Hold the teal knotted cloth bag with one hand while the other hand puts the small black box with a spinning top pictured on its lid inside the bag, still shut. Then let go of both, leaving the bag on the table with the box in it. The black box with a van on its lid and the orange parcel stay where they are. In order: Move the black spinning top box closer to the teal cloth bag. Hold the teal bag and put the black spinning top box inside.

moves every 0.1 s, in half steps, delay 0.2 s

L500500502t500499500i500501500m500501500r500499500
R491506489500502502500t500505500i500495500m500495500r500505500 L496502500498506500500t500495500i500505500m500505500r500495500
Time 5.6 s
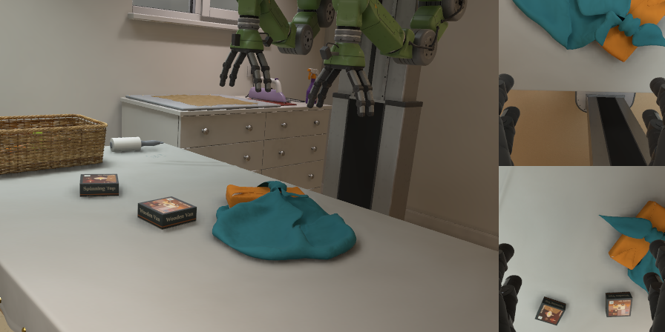C513 R494524591500600500569500427126t518426647i518574647m482574647r482426647e532489652 L552529540500600500431500573126t518574647i518426647m482426647r482574647e607490588

R473518471498504504500 L486508499494514503500i500505500m500505500r500495500
R457530452497506506500t500504500i500496500m500496500r500504500 L476516501490522505500t500496500i500505500m500505500r500495500
R445538439497508508500t500502501i500496501m500496501r500504501e468526449 L470520501489528507500t500497501i500506502m500506502r500494502e504520498
R437542436495510511500t500513503i500479504m500479504r500521504 L468522499487532507500t500486503i500522504m500522504r500478504
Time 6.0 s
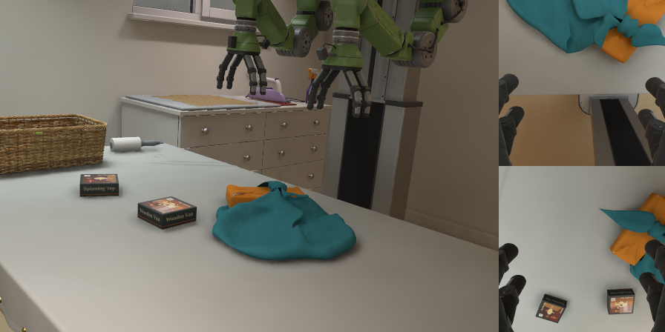C513 R490526587498600500567501426122t518431647i518569647m482569647r482431647e530491649 L550530540499600497436501577122t518569647i518431647m482431647r482569647e607492588

R435542437493512511500t500501500i500498500m500498500r500502500 L468522499487534507500t500499501i500503501m500503501r500497501
R432540443493512513500t500510502i500484502m500484502r500516502 L468522501487534507500t500491501i500515501m500515501r500485501
R424538450491514513500t500495498i500510497m500510497r500490497 L468522501487532507500t500506498i500489497m500489497r500511497
R419538456490514515500 L468522501487532507500
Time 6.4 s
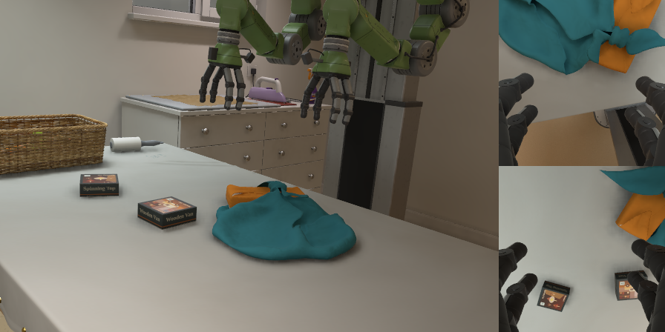C513 R477535574492600498562503421106t518437648i518559649m482559649r482441649e522497638 L543535539492599489456507590104t518562649i518443650m482443650r482557650e608497588

R416538465488516517500 L468522501487532507500t500507498
R413536473488516517500 L468522501487532507500
R408534482488518519500 L468522501487532507500
R408532486488518519500t500499500 L468522501487534507500
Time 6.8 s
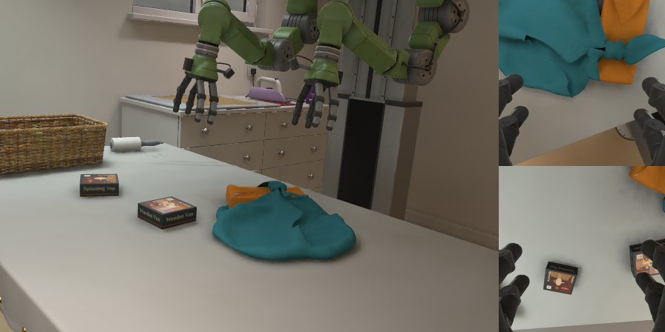C513 R459544565482598493552504415116t518434647i518566647m482566647r482434647e515502629 L535540539484597482477514596116t518567647i518434647m482434647r482566647e608503587

R408532488486518520500 L468522501487534509500
R406532490486518520500 L470524499487532507500
R406532490488518519500 L470522499487532507500
R421526492490516517500 L470522501487532507500
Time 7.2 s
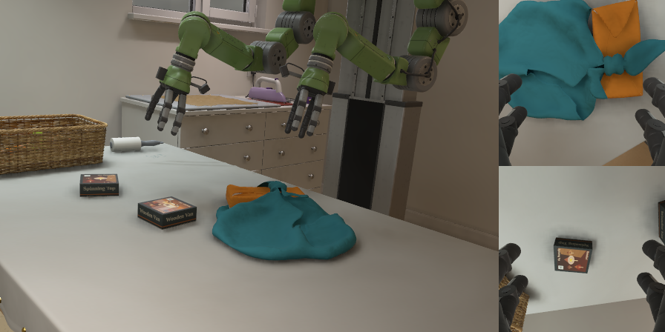C513 R439551561469594489541503409118t518433647i518567647m482567647r482433647e509504626 L528545539474594478500523597118t518567647i518434647m482434647r482566647e609508587

R439520494492512515500 L470522501487532509500
R464512498493508509500 L474518501489528507500
L482512500490520505500
R500500502498500502500 L490506501494512503500
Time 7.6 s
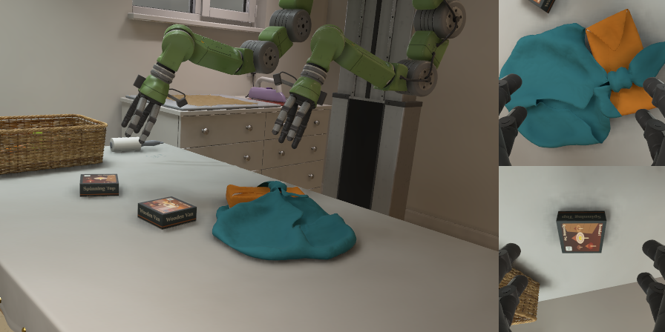C513 R423556559458590487531501405118t518433647i518567647m482567647r482433647e503504623 L521550538465591476521532592118t518567647i518434647m482434647r482566647e610511588

R502498502 L498502500
Le496526498
Re500498500 Le494524497
hold
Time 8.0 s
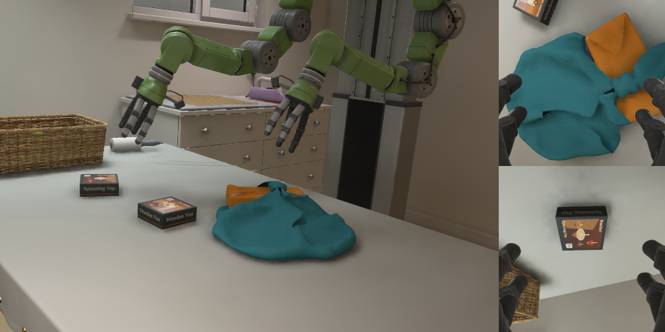C513 R423556559457589486530500405118t518433647i518567647m482567647r482433647e503505623 L519551538461589476527536589118t518567647i518434647m482434647r482566647e610512588

hold
hold
hold
hold
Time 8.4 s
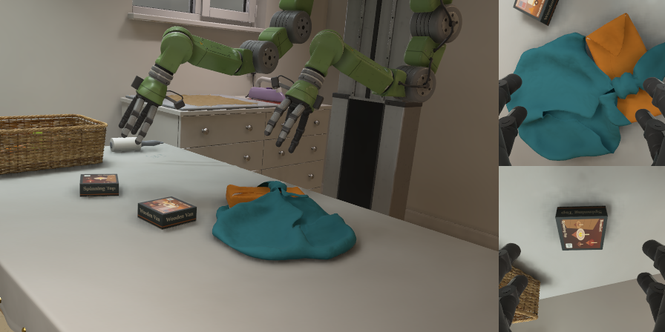C513 R423556559457589486530500405118t518433647i518567647m482567647r482433647e503504623 L519551538461589476527536589118t518567647i518434647m482434647r482566647e610515587

R502496502 L504498504
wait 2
Re500496500 L500500502e498500500
R502504502 L500506502e498504500
R502518502e500518500 L502518502e498520500
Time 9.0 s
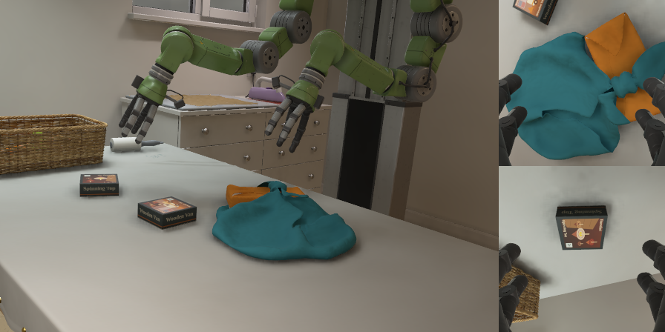C513 R423556559457589486530500405118t518433647i518567647m482567647r482433647e503504623 L519551539461589476527536589118t518567647i518434647m482434647r482566647e610514587

R502536502e500538500 L502534502e498538500
R502548502e500550498 L500546500e498552498
R500550500e500552498 L500552500e498552500
R500546500e500548498 L502548500e498550500
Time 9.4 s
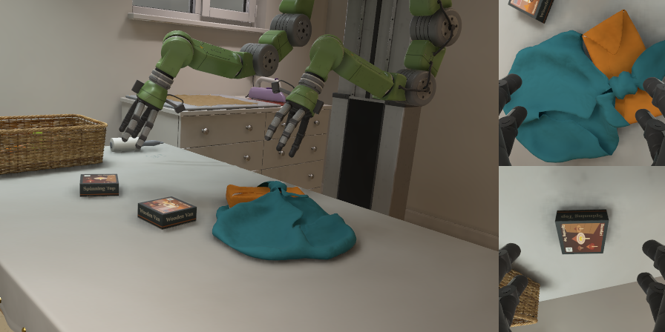C513 R423560559457589486530500405118t518433647i518567647m482567647r482433647e503508623 L519555539461589476527536589118t518567647i518434647m482434647r482566647e610518587

R500536502e500540498 L502538502e500542500
R502520502e500524500 L502520502e498524500
R502504502
hold
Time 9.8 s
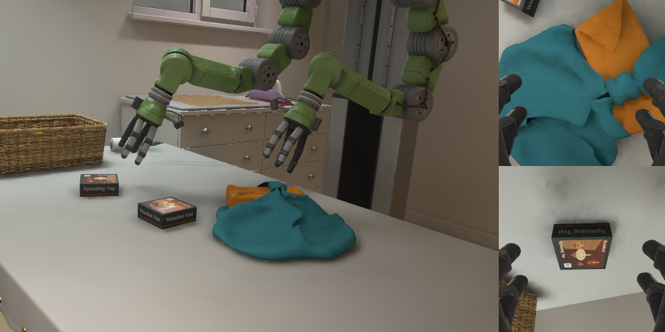C513 R423571559457589486530500405118t518433647i518567647m482567647r482433647e503518623 L519566538461589476527536589118t518567647i518434647m482434647r482566647e610529587

R502500502
hold
Rt500501500i500499500m500499500r500501500
R492512497t500503500i500497501m500497501r500503501
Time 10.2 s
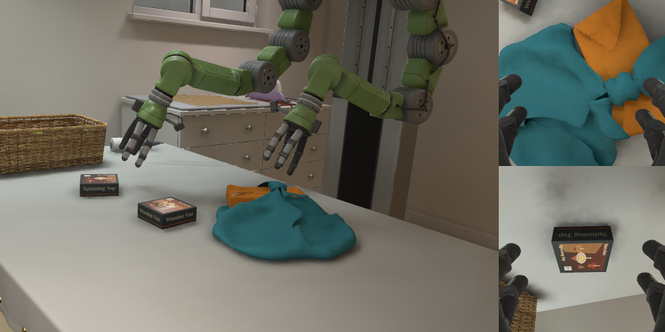C513 R423571559457589486530500405118t518433647i518567647m482567647r482433647e503519623 L519566539461589476527536589118t518567647i518434647m482434647r482566647e610529587

R475530493t500510502i500486503m500486503r500514503
R463546490t500501501i500497501m500497501r500503501
R456554487500502502500t500507501i500488501m500488501r500512501
R461552488t500497498i500505498m500505498r500495498
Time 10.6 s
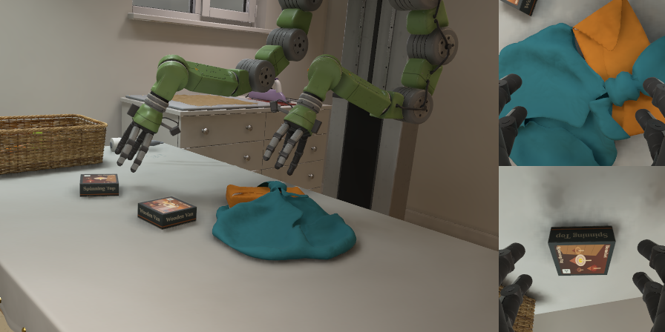C513 R419575558457589486530500405105t518439648i518559648m482559648r482440648e501518622 L519566539461589476527536589118t518567647i518434647m482434647r482566647e610529587

R469546491t500504500i500495500m500495500r500505500
R477540494t500496498i500508498m500508498r500492498
R481538496t500497499
R488526497
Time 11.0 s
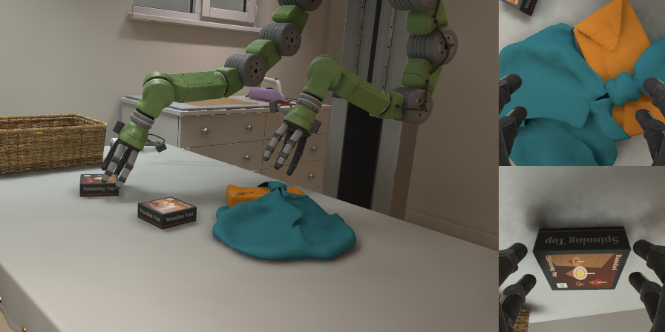C513 R411586555456589487529501404101t518440648i518557648m482557648r482443648e494514616 L519566538462589476527536589118t518567647i518434647m482434647r482566647e610529587

hold
R500500500
Rt500501500i500499500m500499500r500501500
Rt500507500i500495500m500495500r500505500
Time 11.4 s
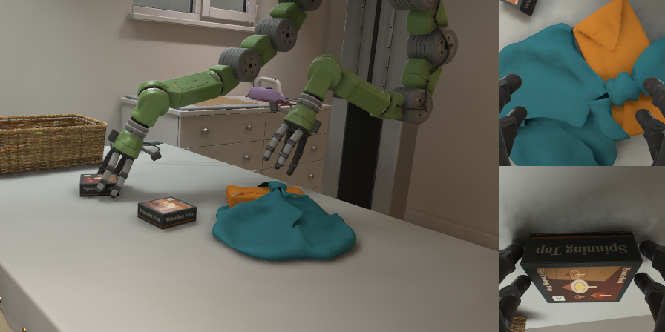C513 R409591554456589487529500404112t518436646i518564646m482564647r482436647e490511613 L519566539461589476527536589118t518567647i518434647m482434647r482566647e610529587

Rt500506500
Ri500494500m500495500r500505500
Ri500494500m500495500r500505500
Rt500501500i500494500m500495500r500505500
Rt500502500i500493500m500495500r500505500
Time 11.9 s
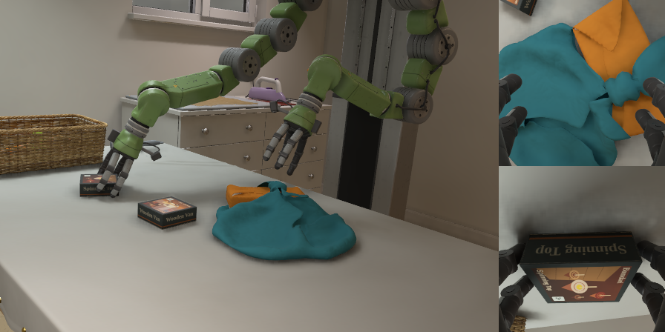C513 R409591554456589487529500404101t518442646i518560646m482558646r482442646e490511613 L519566538461589476527536589118t518567647i518434647m482434647r482566647e610529587

Rt500503500i500493501m500494500r500506500
Rt500503500i500493501m500494500r500506500
Rt500503500i500493501m500499500r500501500
Rt500504500
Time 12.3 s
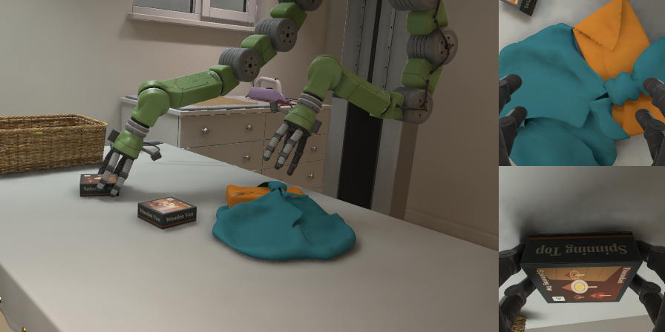C513 R409591554456589487529500404094t518445646i518555646m482554646r482446646e490511613 L519566539461589476527536589118t518567647i518434647m482434647r482566647e610529587

Rt500503501i500493501m500493501r500507501
Rt500510501i500482500m500480500r500520500
Rt500518500i500470498m500469498r500530498
Rt500519499i500468497m500467497r500532497
Rt500519499
Rm500469497
hold
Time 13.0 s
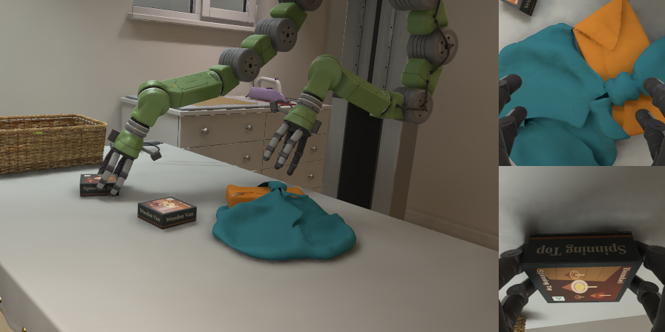C513 R409591554456589486529500404087t518449647i518551646m482551647r482449647e490511613 L519566538461589476527536589118t518567647i518434647m482434647r482566647e610529587

hold
R504470504 L500500502498508498500
R510436503 L500500502494516497500
R518408500500498500500 L502498502489524495500
R530402503500496500500 L502498502487530493500
R555418508500492500500 L502498502485532492500
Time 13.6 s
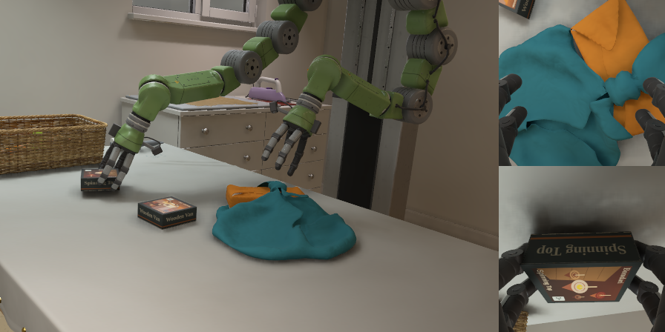C513 R410585555456589487529500404087t518449647i518551646m482551647r482449647e492513615 L519566539461589477533537587118t518567647i518434647m482434647r482566647e610530587

R582442511500488500500 L502498500485532492500
R600470511500486500500 L502498500485532492500
R606488513500484500500 L500498500485532492500
R608500515502484500500 L500500502487532491500
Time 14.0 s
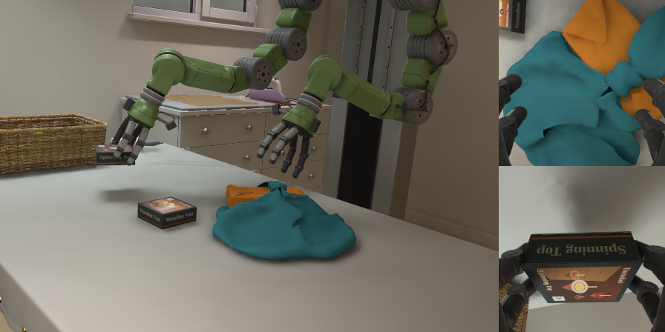C513 R421569556457589484535500406087t518449647i518551646m482551647r482449647e501517621 L519566539461589476553543573118t518567647i518434647m482434647r482566647e610530587

R608506513500484500500 L500500502487532491500
R604520513500484500500 L502500500485532492500
R596536512500484500500 L502498500485532492500
R571558508 L500498502487532491500
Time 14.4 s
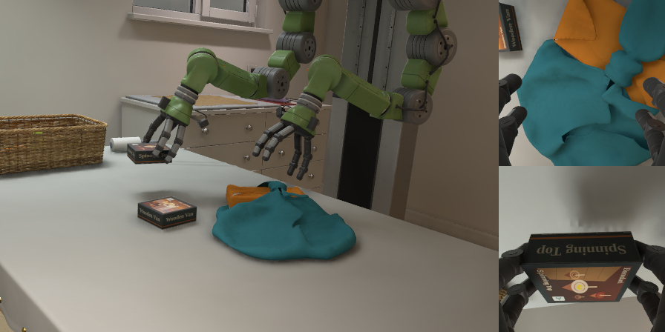C513 R443568559459589480545500411087t518449647i518551646m482551647r482449647e515524632 L519566539461589477571545554118t518567647i518434647m482434647r482566647e610530587

R545574505500496498500 L500498502487532491500
R525570503 L500500500485532492500
R512554503 L500500500485532492500
R506542501 L500498502487532491500
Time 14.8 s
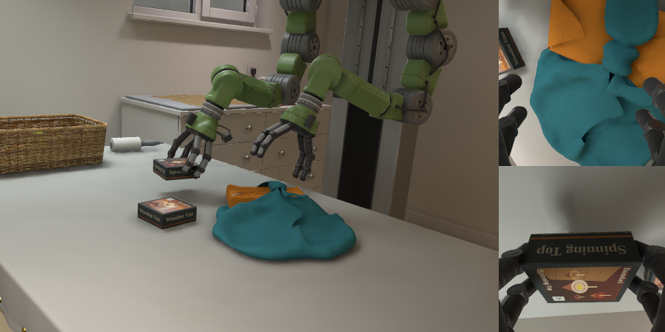C513 R458580560461589477552501414087t518449647i518551646m482551647r482449647e524529640 L519566539461589477584545530118t518567647i518434647m482434647r482566647e609530587

R504534502t500514500i500477499m500476499r500523499 L502498502487532491500
R502518502t500505500i500492500m500492500r500508500 L502498502485532494500
Rt500499500i500501500m500501500r500499500 L502500502485532494500
Rt500499500i500501500m500501500r500499500 L500500502487532491500
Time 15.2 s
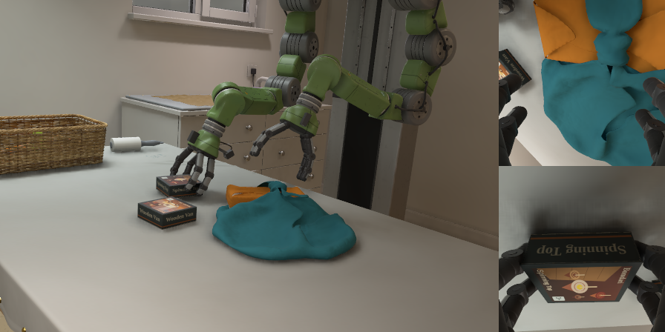C513 R460590560461589477552500414087t518448647i518551646m482551647r482449647e525530641 L519566538461589477591541505118t518567647i518434647m482434647r482566647e609531587

R500500502t500499500i500501500m500501500r500499500 L500498500487532491500
Rt500498500i500501500m500501500r500499500 L500498500485532492500
Rt500495500i500505500m500505500r500495500 L500498500485532492500
Rt500492500i500509500m500509500r500491500 L500498502485532492500
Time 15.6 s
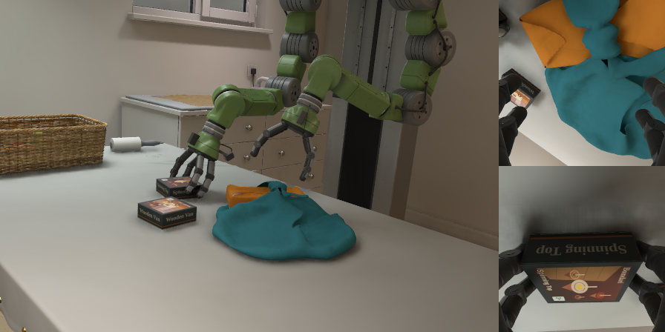C513 R460591561461589477552500414092t518446647i518554646m482554646r482446646e525531641 L519566539461589477592535479118t518567647i518434647m482434647r482566647e609531587

Rt500495500i500510500m500506500r500494500 L502498502487532491500
L502500502487532491500
Ri500504500 L500500500487532491500
L500500500485532492500
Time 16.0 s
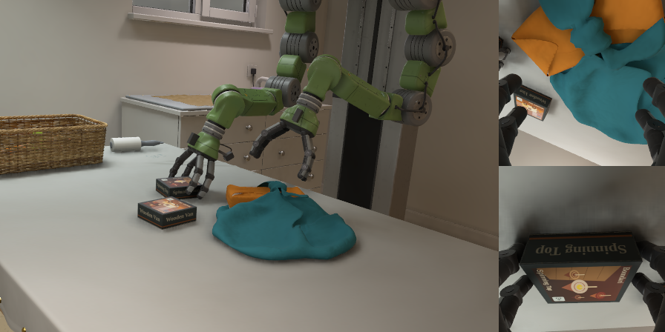C513 R460591561461589477552500414107t518439647i518561646m482561647r482439647e525531641 L519566539461589477586525455118t518567647i518434647m482434647r482566647e609531587

Ri500499500 L502500502485532492500
Ri500497500 L502498502485532492500
Ri500496500 L502498502487532491500
L500498502487530493500
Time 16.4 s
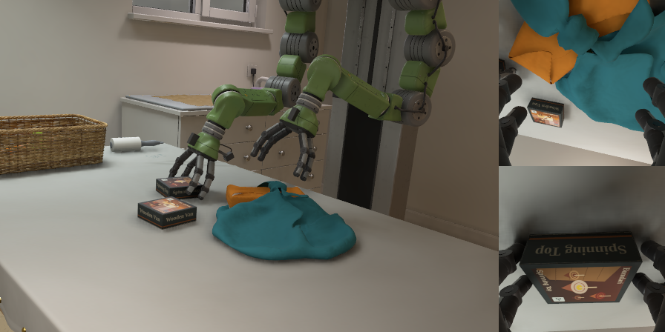C513 R460591561461589477552500414110t518439647i518565646m482561647r482439647e525531641 L519566538461589476574514434118t518567647i518434647m482434647r482566647e609531587

L500500500487528493500
L500500500491520495500
L502498502494512497500
L502498502498506498500
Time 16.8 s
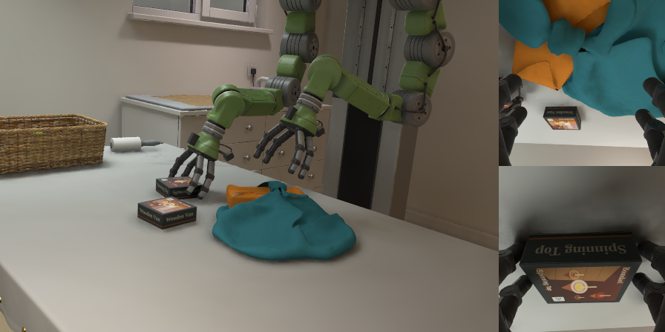C513 R460591561461589477552500414107t518439647i518561646m482561647r482439647e525531641 L519566538461589477557503418118t518567647i518434647m482434647r482566647e609531587

Ri500499501
hold
hold
hold
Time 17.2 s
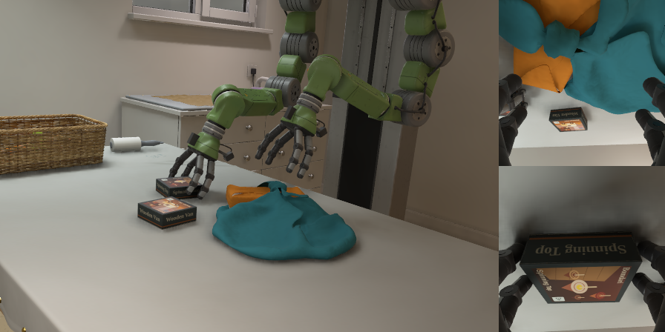C513 R460591561461589477552500415107t518439647i518561647m482561647r482439647e525531641 L519566538461589477552501415118t518567647i518434647m482434647r482566647e609531587

hold
R500502500 L498498500
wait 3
R511472507i500499500
R520440514
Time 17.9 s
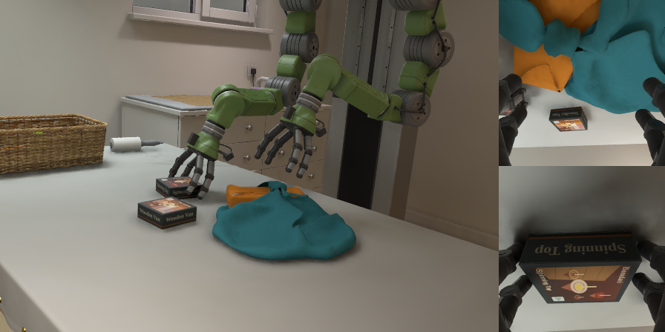C513 R460591561462589476552500415107t518439647i518561647m482561647r482439647e525531641 L518566538461589477552501415118t518567647i518434647m482434647r482566647e608532587

R522414522500498502500
R518406532502496502500t500503500i500498500m500497500r500503500 L499498506
R493416551506490503500t500508500i500493500m500491500r500509500 L480500518
R467436570509484505500t500511500i500489500m500488500r500512500 L455504531
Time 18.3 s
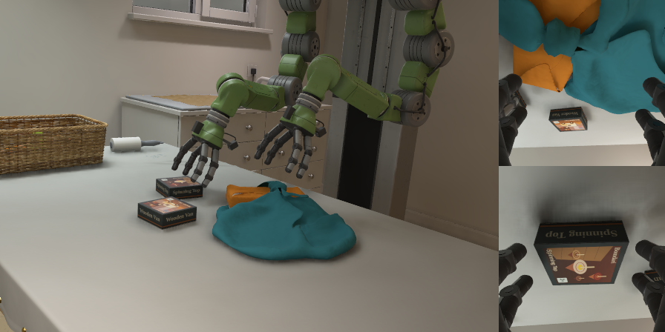C513 R462581563461589476552500415106t518439647i518560647m482561647r482439647e527530644 L518566538461589477552501415118t518567647i518434647m482434647r482566647e608532587

R448458582511478505500t500509500i500489500m500488500r500512500 L432508545
R437470585511476507500t500506500i500489500m500488500r500512500 L419508555
R435476585511478507500t500504500i500489500m500488500r500512500 L416506557
R437480585511478507500t500505500i500488500m500488500r500512500 L416506557
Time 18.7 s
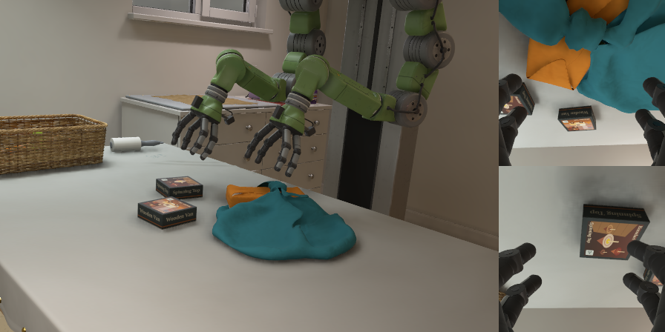C513 R458567576461589476561506421085t518449647i518550647m482550647r482450646e529528649 L510567544461589477553501415118t518567647i518434647m482434647r482566647e604532584

R437478585511478507500t500507500i500488500m500488500r500512500e494488505 L418508557
R440478581511478507500t500509500i500495500m500495500r500505500e490484501 L418508559e430498499
R451482568509482507500t500509500i500495500m500495500r500505500 L420506557e428496504
R465490550509488505500t500503500i500498500m500499500r500501500 L423506554e430492507
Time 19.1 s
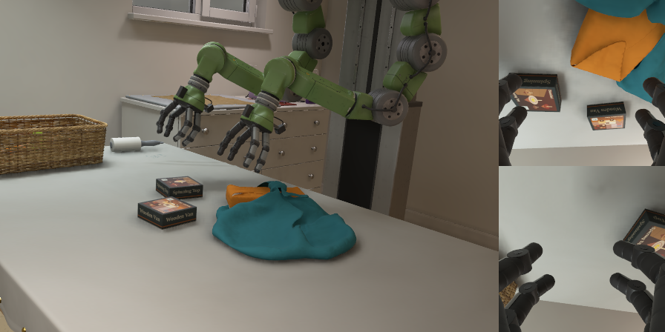C513 R443563594462589476573514434065t518456647i518537647m482536647r482464647e529526652 L492569556462589476553500415118t518567647i518434647m482434647r482566647e590531581

R481492526504494504500t500504499i500489498m500490498r500510498 L436504543e445486508
Rt500502500i500498500m500499500r500501500 L457504531e460490506
Rt500505500 L480500516e482494504
Rt500502500i500499500m500499500r500501500 Le496498500
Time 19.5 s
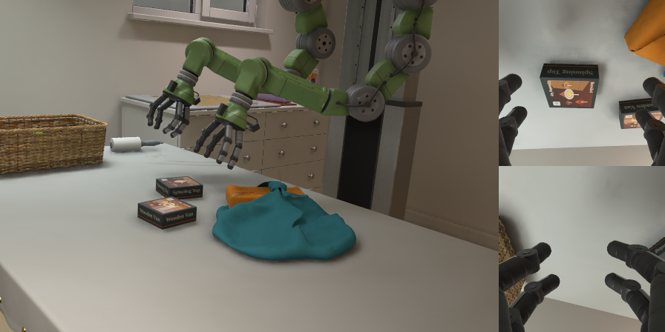C513 R435560605461589476579519442052t518463647i518531647m482530646r482470646e527524652 L475571567462589476553500415118t518567647i518434647m482434647r482566647e575529583

Rt500508498i500488497m500488497r500512497
Rt500502500i500499500m500499500r500501500
Ri500505501m500505501r500495501
hold
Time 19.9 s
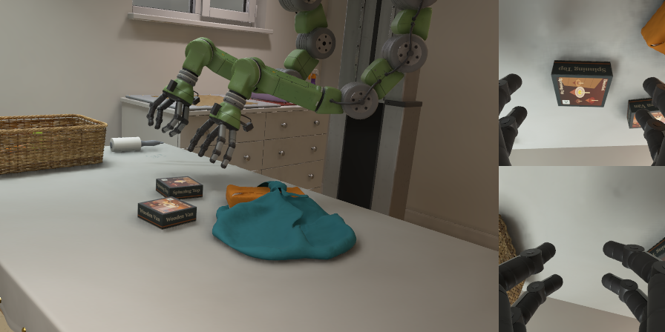C513 R435560605461589476579519442042t518469646i518526646m482526646r482474645e527525652 L472571569461589477552501415118t518567647i518434647m482434647r482566647e573528583

hold
R504498498 L502500498
hold
hold
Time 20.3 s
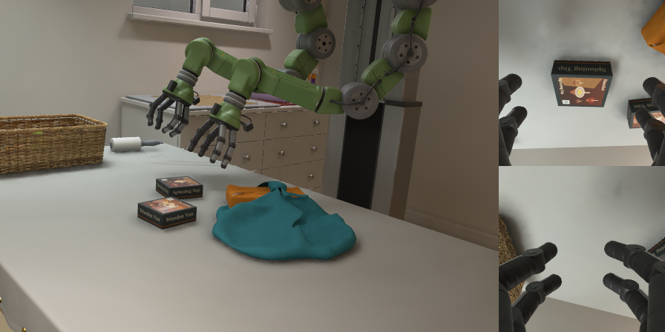C513 R435560605461589476579519442045t518469646i518530647m482530646r482470646e527525652 L472571569461589477552501415118t518567647i518434647m482434647r482566647e573528583

hold
R502498502 L487516491t500498500i500501500m500501500r500499500
L470538481t500492501i500509502m500509502r500491502
L461552474t500497500i500501500m500501500r500499500
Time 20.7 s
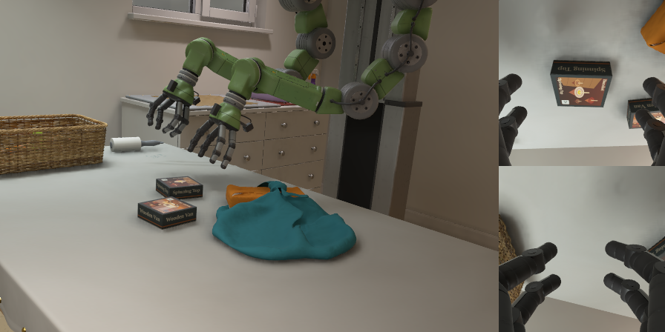C513 R435560604461589476579519442046t518469646i518531647m482531646r482469646e527525652 L472571569461589477552501415118t518567647i518434647m482434647r482566647e573528583

L459554476t500496501i500506501m500506501r500494501
L466550480t500490502i500516502m500516502r500484502
L474544483t500499500i500502500m500502500r500498500
L483540488t500505498i500493498m500493498r500507498
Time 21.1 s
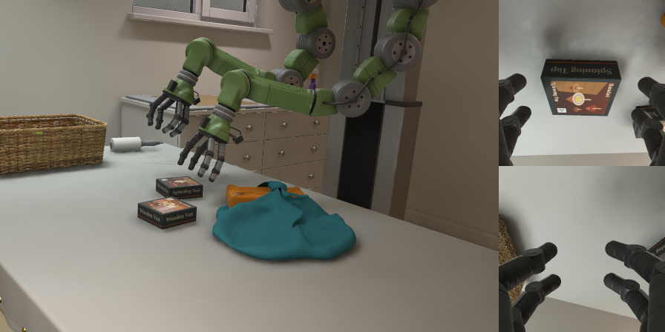C513 R435560605461589476579519442046t518469646i518531647m482531646r482469646e527525652 L465581564462590477553500415108t518562647i518438648m482438648r482562648e566527582

L487534491
L493522495t500504499
hold
hold
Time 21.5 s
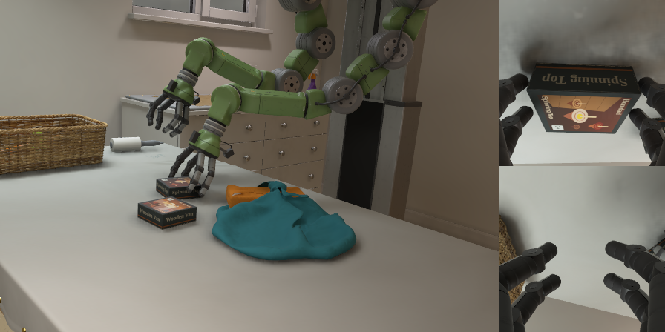C513 R435560605461589476579519442046t518469646i518531647m482531646r482469646e527525652 L460590561462589477552500415109t518563647i518438647m482438647r482562647e560525580

L502498500t500492500i500503500m500503500r500498500
Li500505500m500505500r500495500
Lt500494500i500505500m500505500
Li500505500m500505500r500495500
